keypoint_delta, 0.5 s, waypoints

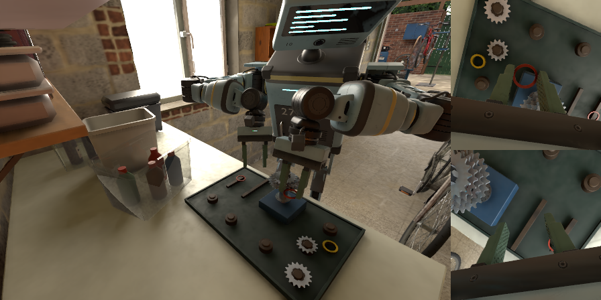R 80 362 585, -3 89 -45, -100 0 7, 52. L 145 327 401, -17 96 -20, -76 0 66, 33. Base. Camera 480, -2 46 89, 100 5 0

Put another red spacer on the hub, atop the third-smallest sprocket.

R457547542501510522501510522 L514478579505499511476500510 B500500500
